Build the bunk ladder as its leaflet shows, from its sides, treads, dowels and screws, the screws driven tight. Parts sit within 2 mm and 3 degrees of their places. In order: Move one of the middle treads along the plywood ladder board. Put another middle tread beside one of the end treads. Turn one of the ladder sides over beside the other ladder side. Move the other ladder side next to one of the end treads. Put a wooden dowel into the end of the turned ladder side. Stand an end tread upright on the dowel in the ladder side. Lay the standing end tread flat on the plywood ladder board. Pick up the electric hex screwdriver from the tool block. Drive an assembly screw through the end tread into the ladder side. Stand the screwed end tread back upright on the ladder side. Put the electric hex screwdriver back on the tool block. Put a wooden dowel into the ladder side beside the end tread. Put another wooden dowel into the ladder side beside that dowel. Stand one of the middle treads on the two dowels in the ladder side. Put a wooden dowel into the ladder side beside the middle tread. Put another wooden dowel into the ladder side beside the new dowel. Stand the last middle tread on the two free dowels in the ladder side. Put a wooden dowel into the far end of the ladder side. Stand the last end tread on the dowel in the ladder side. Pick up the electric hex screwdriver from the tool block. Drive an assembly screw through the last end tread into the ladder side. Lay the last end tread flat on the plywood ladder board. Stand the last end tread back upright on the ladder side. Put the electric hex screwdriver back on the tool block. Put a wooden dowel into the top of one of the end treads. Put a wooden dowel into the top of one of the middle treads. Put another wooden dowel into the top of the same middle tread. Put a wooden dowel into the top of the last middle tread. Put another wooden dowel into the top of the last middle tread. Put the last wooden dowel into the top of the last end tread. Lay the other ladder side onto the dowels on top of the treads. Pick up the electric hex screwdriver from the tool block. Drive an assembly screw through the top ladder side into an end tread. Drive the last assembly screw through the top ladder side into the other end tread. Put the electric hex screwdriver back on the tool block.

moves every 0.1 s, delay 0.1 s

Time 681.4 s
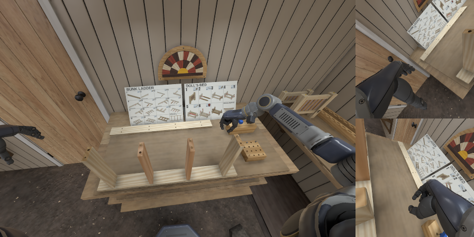C546 R571638362495599491422502563008t515530625i516563626m506543574r490540566l478539559e617584278 L358609315500600500477500403094t515508624i521398626m504399625r488398621l472400605e382599236 E496545

R546527498501502499500
R545529496501502499500
R544530495501503498500e499511493
R541532493502504498500e499511491
R538534491503505498500e498515489
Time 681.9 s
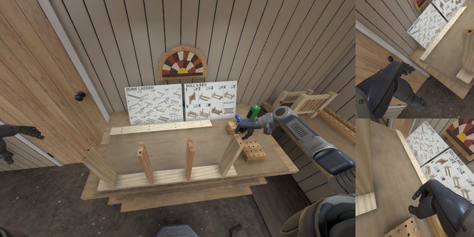C546 R595655360497600493426502567008t515530625i516563626m506543574r490540566l478539559e617592273 L358609315500600500477500403094t515508624i521398626m504399625r488398621l472400605e382599236 E496545

R534536489504506498500e498518487
R529536488504506498500
R520529489504506498500
R512519492503504498500
R506510496502502499500
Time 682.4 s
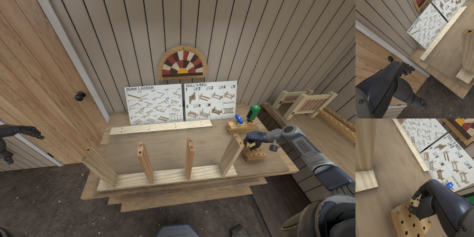C546 R608671356499600500433500574008t515530625i516563626m506543574r490540566l478539559e615600266 L358609315500600500477500403094t515508624i521398626m504399625r488398621l472400605e382599236 E496545

hold
hold
hold
hold
R500505498
R500511498499501499500
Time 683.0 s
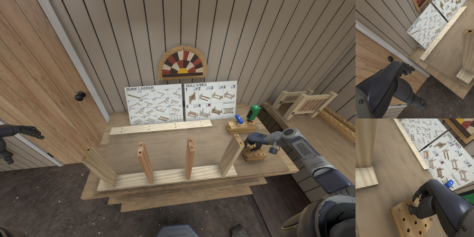C546 R609672356500600500433500575008t515530625i516563626m506543574r490540566l478539559e615602265 L358609315500600500477500403094t515508624i521398626m504399625r488398621l472400605e382599236 E496545

R499512499
R499510499500500500500
R500506499
R500502499
hold
